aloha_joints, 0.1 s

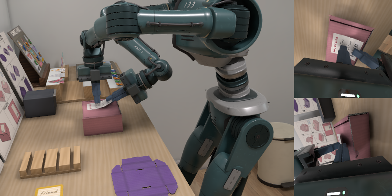R joints 91 -5 -125 119 33 -110 -132, 395 -4 80, 88 -15 -45, -46 -1 -89, 0. L joints 96 12 -106 91 -84 76 -11, 440 -3 85, 0 1 -100, -100 -4 0, 0. Torso joints 414. Base. Camera 441 1186 451, -14 -94 -30, -99 16 -5
[1.680, 0.209, -1.851, 1.585, -1.467, 1.319, -0.184, 0.00, 1.594, -0.096, -2.185, 2.076, 0.585, -1.912, -2.301, 0.00, 0.414, 0.000, 0.000, 0.000]

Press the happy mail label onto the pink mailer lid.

[1.653, 0.203, -1.868, 1.581, -1.495, 1.293, -0.176, 0.00, 1.592, -0.098, -2.187, 2.073, 0.584, -1.912, -2.300, 0.09, 0.414, 0.000, 0.000, 0.000]
